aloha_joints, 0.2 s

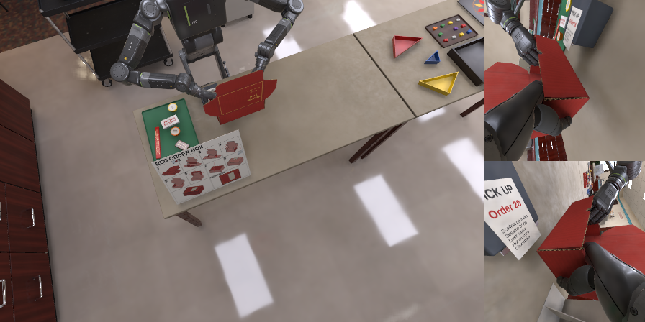R joints 54 52 -70 115 55 -41 -38, 467 -114 131, 60 -1 -80, 1 100 0, 4, tips 14 37 124, 21 56 124, 4 56 124, -12 57 121, -27 57 109. L joints 52 55 -69 116 57 -38 -41, 463 135 130, 61 0 -79, -1 100 -1, 5, tips 13 -35 124, 21 -55 125, 4 -56 125, -12 -57 121, -28 -57 110. Torso joints 349. Base. Camera 1216 -249 1309, -33 12 -94, 41 91 -3
[0.900, 0.966, -1.201, 2.033, 0.998, -0.667, -0.715, 0.05, 0.013, -0.035, 0.124, 0.021, -0.055, 0.125, 0.004, -0.056, 0.125, -0.012, -0.057, 0.121, -0.028, -0.057, 0.110, 0.937, 0.906, -1.228, 2.013, 0.967, -0.709, -0.656, 0.05, 0.014, 0.037, 0.124, 0.021, 0.056, 0.124, 0.004, 0.056, 0.124, -0.012, 0.057, 0.121, -0.027, 0.057, 0.109, 0.349, 0.000, 0.000, 0.000]

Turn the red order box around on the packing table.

[0.899, 0.965, -1.199, 2.035, 0.992, -0.668, -0.710, 0.00, 0.013, -0.048, 0.120, 0.020, -0.049, 0.123, 0.004, -0.054, 0.124, -0.012, -0.054, 0.120, -0.028, -0.056, 0.109, 0.936, 0.909, -1.228, 2.015, 0.969, -0.705, -0.658, 0.00, 0.016, 0.055, 0.117, 0.020, 0.047, 0.120, 0.004, 0.052, 0.122, -0.012, 0.057, 0.121, -0.027, 0.057, 0.109, 0.349, 0.004, 0.007, -0.004]
